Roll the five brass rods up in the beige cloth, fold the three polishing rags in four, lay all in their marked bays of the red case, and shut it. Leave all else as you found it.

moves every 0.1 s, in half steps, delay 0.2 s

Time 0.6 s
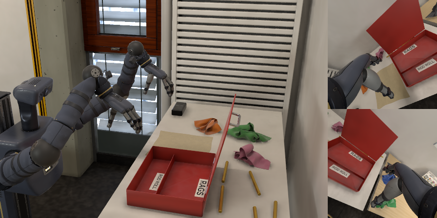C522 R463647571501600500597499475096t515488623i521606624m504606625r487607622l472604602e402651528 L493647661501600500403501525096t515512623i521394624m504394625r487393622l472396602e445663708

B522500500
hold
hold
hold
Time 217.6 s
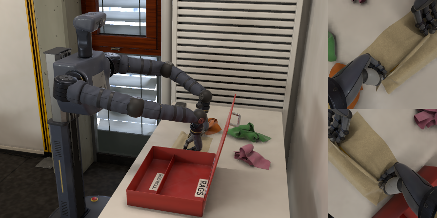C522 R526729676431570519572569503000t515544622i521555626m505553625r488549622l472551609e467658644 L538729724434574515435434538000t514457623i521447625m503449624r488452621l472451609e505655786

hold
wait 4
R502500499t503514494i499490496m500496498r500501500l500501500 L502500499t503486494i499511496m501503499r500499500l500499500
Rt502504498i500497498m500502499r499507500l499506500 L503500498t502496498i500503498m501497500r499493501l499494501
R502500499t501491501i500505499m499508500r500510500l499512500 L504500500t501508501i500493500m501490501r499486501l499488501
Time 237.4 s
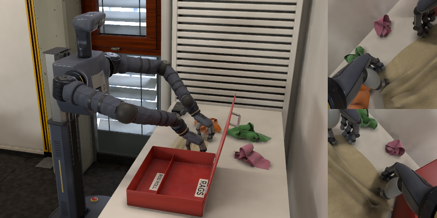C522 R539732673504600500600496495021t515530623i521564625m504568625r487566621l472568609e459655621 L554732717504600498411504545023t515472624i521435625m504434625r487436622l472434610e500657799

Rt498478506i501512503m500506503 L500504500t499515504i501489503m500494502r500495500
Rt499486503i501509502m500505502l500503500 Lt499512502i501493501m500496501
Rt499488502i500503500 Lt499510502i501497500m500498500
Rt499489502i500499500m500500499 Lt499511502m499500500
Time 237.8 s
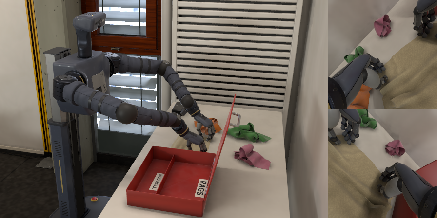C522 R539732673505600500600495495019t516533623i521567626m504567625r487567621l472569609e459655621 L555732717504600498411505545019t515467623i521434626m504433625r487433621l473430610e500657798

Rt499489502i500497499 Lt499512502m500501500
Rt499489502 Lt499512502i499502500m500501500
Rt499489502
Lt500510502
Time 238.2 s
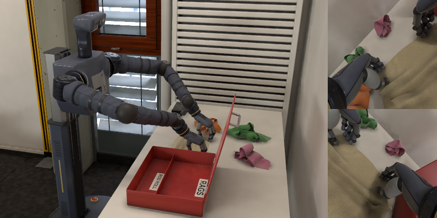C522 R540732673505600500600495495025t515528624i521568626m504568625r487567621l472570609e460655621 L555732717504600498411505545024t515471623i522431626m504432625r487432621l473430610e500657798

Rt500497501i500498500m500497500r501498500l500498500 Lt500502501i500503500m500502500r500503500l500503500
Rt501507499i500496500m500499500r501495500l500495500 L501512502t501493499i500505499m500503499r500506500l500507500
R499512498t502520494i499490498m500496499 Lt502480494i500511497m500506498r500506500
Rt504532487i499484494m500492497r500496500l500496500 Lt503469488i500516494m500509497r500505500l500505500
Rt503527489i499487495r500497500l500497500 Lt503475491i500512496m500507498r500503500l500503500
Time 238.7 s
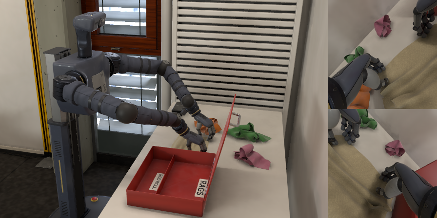C522 R539732673505600500600495495023t515527624i521565625m504566625r488566621l472568609e460654621 L555732717504600498411504545023t515473624i521435625m504434625r487435621l473433610e500657798

R504504500t499485505i501508503m500502502r500503500l500503500 L503504498t499515505i500491503m500496502r500496500l500496500
Rt498480506i501509503 Lt499521507i500490504m500493503
Rt498477506i501510503 Lt499524506i500489503r500496500
Rt499486503i501508502l500501500 Lt499514503i500491502
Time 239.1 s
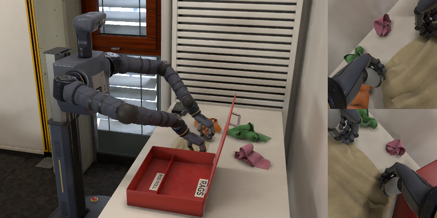C522 R540733673505600500600495495000t516545619i520558623m504560623r488562621l472564609e459655621 L555733717504600498411504545000t516455619i521443623m504441623r487439621l473437610e500657798

Rt499488502i500501500 Lt499512502i500498500
Ri500497499 Li500502500
Rt499489502 Lt499510502i500504499
R498510501
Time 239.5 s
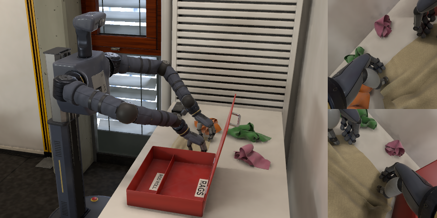C522 R540732673505600500600495495020t515531624i522568626m504565625r488566621l472568609e460655621 L556732717504600498411505545021t515470624i521431626m504435626r487435621l473433610e500657798

hold
hold
R500510500500500504500 L501510502503500505500
R502508499501500511500 L503508501505500509500
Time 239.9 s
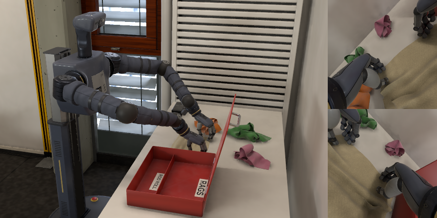C522 R540732673505600500600495495022t515528624i521565625m504565625r488566621l472568609e460655621 L556732717504600498411505545022t515472625i521435625m504435626r487435621l473433610e500657798

R503504498500500516500t500492502 L505506501508500514500
R505500497500500521500 L505502501508500518500t500504500
R505498497501500522500t500498500 L505500501509500520500t500499500
R503498498501500522500t500506499 L503498501512500521500t500494499
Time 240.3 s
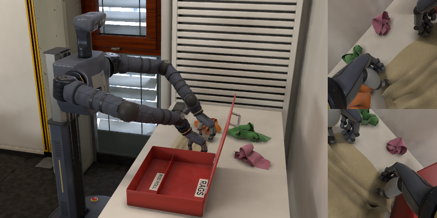C522 R540732673496600501600504495028t515522626i521565625m504564625r488566621l472568609e461653623 L556732717496600502411495545028t515478626i521435625m504435625r487435621l473433610e501655796

R502498499500500523500t500508498 L503498501512500521500t500493499
R502498499501500525500i499500501 L500498500509500520500
R500498500502500524500 L498500501509500520500
R497498499501500522500 L498500501511500519500
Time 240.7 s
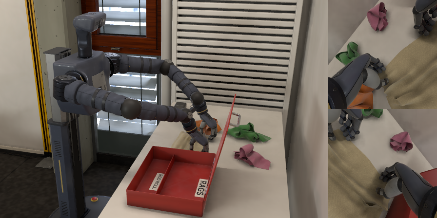C522 R540731672478598501597522495023t515527625i521565625m504565625r488566621l472568609e463653628 L556731718481598510413478543023t515473625i521435625m504435626r487435621l473433610e504653790

R497500499500500516500 L498500501510500517500
R497502499500500512500 L498500501507500512500
R498502501500500507500
Ri500501499 L499502503501500502500
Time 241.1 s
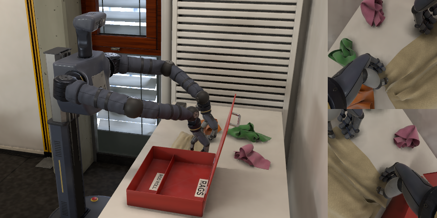C522 R539730672464593502593536495021t515528624i521564626m504565625r488566621l472568609e465654635 L555731718468593516417464542021t515472625i521436625m504435626r487435621l473433610e505653784

hold
hold
hold
Li500498501
Ri500501501 Lt498516500
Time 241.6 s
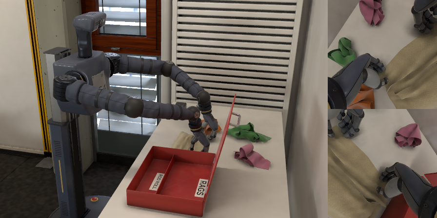C522 R539731672462593502592538495021t515529624i521565625m504565625r488566621l472568609e466654636 L555730718466593517417462541021t515472625i521436625m504435626r487435621l473433610e506653783

Lt496529500
Lt496524501i500498500
L500502500t497516500
Ri501501500 Lt498511499
Lt498511498
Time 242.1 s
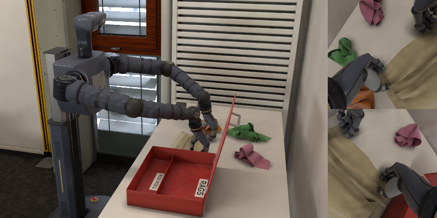C522 R539730673462593502592538495021t515529624i521564625m504565625r488566621l472568609e466654636 L555730718466593517417462541044t511495625i521436626m504435626r487435621l473433610e506653783

hold
hold
hold
hold
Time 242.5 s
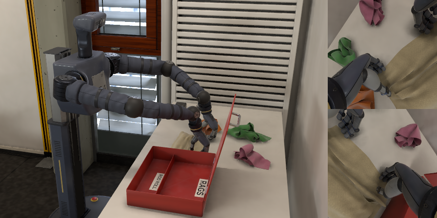C522 R539730672462593502592538495021t515529624i522564625m504565625r488566621l472568609e466654636 L555730718466593517417462541058t509508624i521436625m504435626r487435621l473433610e506653783

Rt498482500
Rt496473501
hold
Rt497484500
Rt498490499
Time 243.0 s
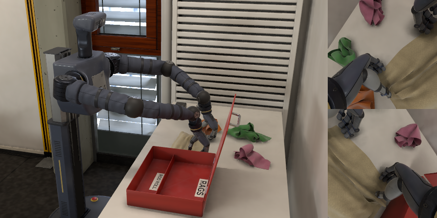C522 R539730673462593502592538495040t512510625i522564625m504565625r488566621l472568609e466654636 L555730718466593517417462541058t509509623i521436625m504435626r487435621l473433610e506653783

hold
hold
hold
hold
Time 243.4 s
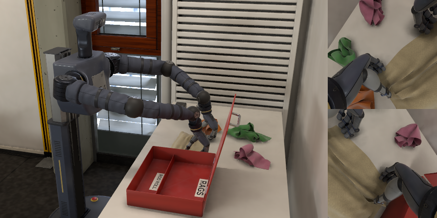C522 R539730673462593502592538495053t510496624i522564625m504565625r488566621l472568609e466654636 L555730718466593517417462541058t509509623i521436625m504435626r487435621l473433610e506653783

hold
Lt502492501
Lt503487502
Lt503486501
Lt502486500
Lt502489499
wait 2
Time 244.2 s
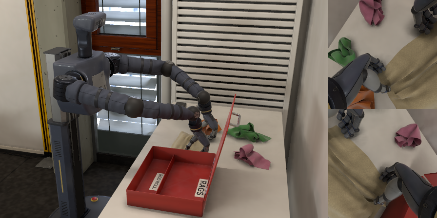C522 R539730673462593502592538495054t510496624i522564625m504565625r488566621l472568609e466654636 L555730718466593517417462541043t512493625i521436625m504435626r487435621l473433610e506653783

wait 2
Rt503513500
Rt503516501
Rt503516500
hold
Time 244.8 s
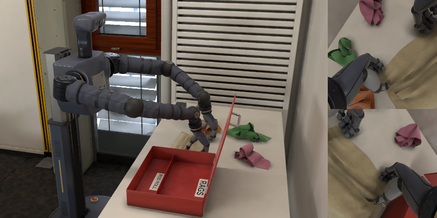C522 R539730673462593502592538495051t510498625i522564625m504565625r488566621l472568609e466654636 L555730718466593517417462541036t513486624i521436625m504435626r487435621l473433610e506653783

Rt501505499
hold
hold
hold
